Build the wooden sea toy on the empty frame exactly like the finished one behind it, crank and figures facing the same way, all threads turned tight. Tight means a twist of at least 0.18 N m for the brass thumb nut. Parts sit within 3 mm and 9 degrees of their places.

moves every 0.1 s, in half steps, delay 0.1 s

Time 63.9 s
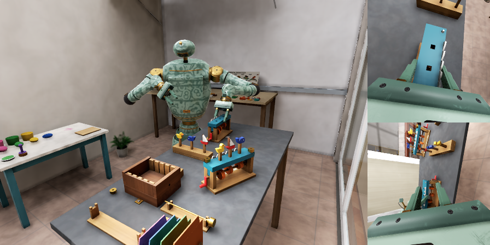C518 R481566572556549433439579507036e396573641 L553600566467580449418502557056e626564639

L502508502
L502504502
hold
hold
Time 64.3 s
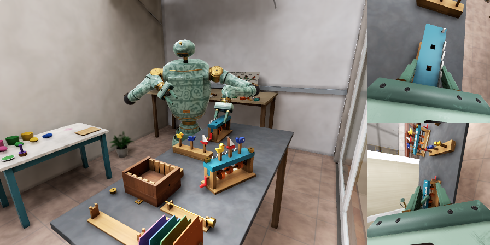C518 R481566573556549433439579507036e396573641 L553602566467580449418502557056e626565639

hold
L500502502
hold
hold
L500498500500500500500
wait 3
L500500500500500500518
hold
hold
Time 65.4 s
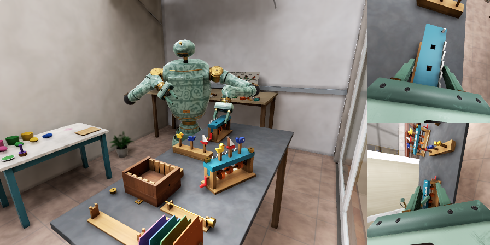C518 R481566572556549433439579507036e396573641 L553602566467580449418502557070e626565639

L500498502
L501492504
L503476510
L506456515
L511438519
